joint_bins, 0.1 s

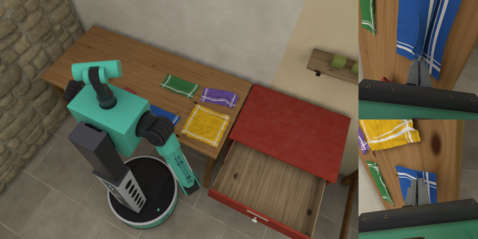R joints -12 30 -54 125 -32 -71 154, 346 -115 830, 70 1 -71, -71 0 -70, 2. L joints 28 40 -98 125 -23 -87 9, 352 129 828, 71 0 -70, -70 -2 -71, 2. Torso joints 766. Base. Camera -382 -637 2385, 44 27 -85, 47 -88 -4

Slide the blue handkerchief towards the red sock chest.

127 127 129 127 127 129 127 11 128 128 128 128 127 128 128 11 128 128 128 128
